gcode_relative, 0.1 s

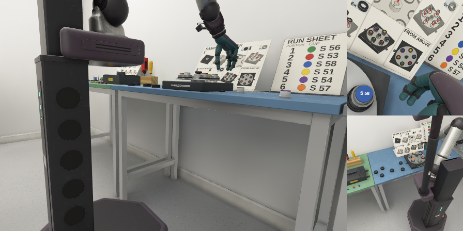R 524 -127 929, 0 0 -100, 99 -16 0, 47, tips 15 15 124, 24 77 125, 6 78 125, -10 41 62, -21 40 57. Base. Camera -217 -698 861, 62 77 -17, 78 -62 3

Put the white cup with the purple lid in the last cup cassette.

G91 G1 X-7.9 Y-26.9 Z-3.4 A0.0 B0.0 C-1.0 S46.7
M100 (thumb) -0.1 1.0 0.0
M100 (ring) 0.1 0.6 1.0
